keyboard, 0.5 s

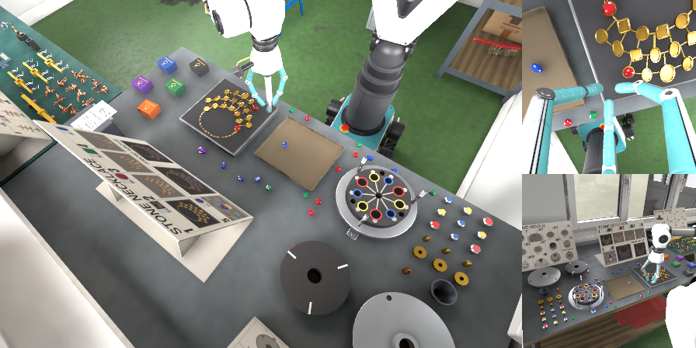R -19 619 556, 0 100 0, -9 0 100, 20, tips 0 -17 200, 15 9 199, -14 8 199. Base. Camera 668, -6 88 46, 100 7 0

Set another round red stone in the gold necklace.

> d88 f13 s16 e8 z2
